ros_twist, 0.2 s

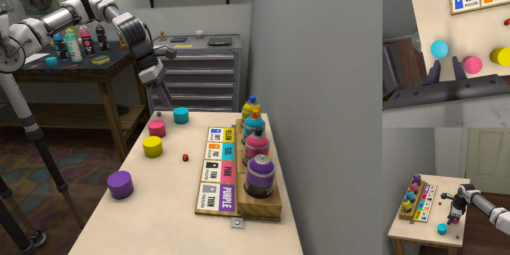R 715 -36 934, 34 -5 -94, -14 -99 0, 30. Camera 766 -722 1248, 3 85 -52, 100 -6 -6

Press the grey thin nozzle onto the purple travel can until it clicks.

twist: {linear: {x: -0.112, y: 0.159, z: -0.069}, angular: {x: -0.02, y: 0.02, z: 0.12}}
gripper: {position: 0.030}
